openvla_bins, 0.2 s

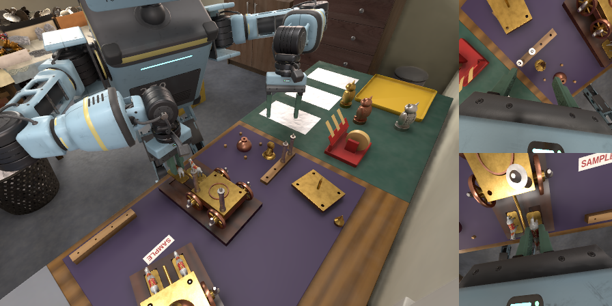R -149 42 704, 3 71 71, -65 55 -52, 14. L 164 -122 768, 1 87 49, -100 -4 9, 72. Base. Camera 1399, -3 -71 -70

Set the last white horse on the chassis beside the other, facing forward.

126 146 144 128 128 128 0 128 128 128 128 128 128 168 128 128 128
